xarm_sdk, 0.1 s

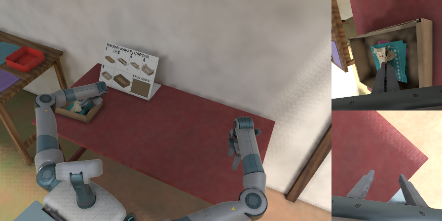R 668 -346 980, -1 0 -100, -79 -62 1, 71. L 616 671 849, -15 65 -75, 16 -73 -67, 2. Base. Camera -229 -520 2158, 60 38 -70, 56 -83 2
right.set_servo_cartesian([668.2, -346.2, 980.4, 179.5, 0.3, -51.9])
right.set_gripper_position(471)
left.set_servo_cartesian([615.7, 671.2, 848.8, -138.3, 0.2, 12.8])
left.set_gripper_position(16)
base.move(0.0, 0.0, 0.0)

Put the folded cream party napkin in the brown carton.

right.set_servo_cartesian([668.4, -346.3, 980.3, 179.6, 0.4, -51.9])
left.set_servo_cartesian([616.2, 670.8, 849.8, -138.0, -0.1, 12.8])
left.set_gripper_position(34)
base.move(0.2, 0.0, 0.0)
